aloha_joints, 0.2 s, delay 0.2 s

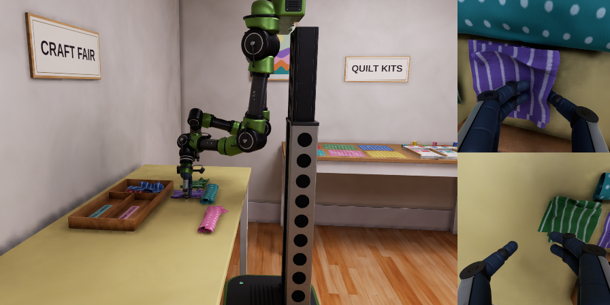R joints -7 -9 114 -41 -102 -100, 409 -252 927, 0 0 -100, -13 99 0, 51, tips 0 -35 145, 12 33 146, -12 34 146. L joints -30 -1 89 -29 -105 -63, 405 77 819, 0 -12 -99, -2 99 -12, 20, tips 0 22 145, 12 -15 147, -12 -15 147. Torso joints 730. Base. Camera 127 1750 1326, 5 -98 -18, -100 -5 1
[-0.521, -0.009, 1.552, -0.506, -1.834, -1.094, 0.16, 0.000, 0.022, 0.145, 0.012, -0.015, 0.147, -0.012, -0.015, 0.147, -0.126, -0.152, 1.992, -0.721, -1.773, -1.747, 0.41, 0.000, -0.035, 0.145, 0.012, 0.033, 0.146, -0.012, 0.034, 0.146, 0.730, 0.000, 0.000, 0.000]

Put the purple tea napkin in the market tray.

[-0.534, 0.000, 1.544, -0.499, -1.840, -1.082, 0.06, 0.000, 0.016, 0.146, 0.012, -0.007, 0.147, -0.012, -0.007, 0.147, -0.126, -0.153, 1.992, -0.720, -1.773, -1.747, 0.41, 0.000, -0.035, 0.145, 0.012, 0.034, 0.146, -0.012, 0.034, 0.146, 0.730, 0.000, 0.000, 0.000]
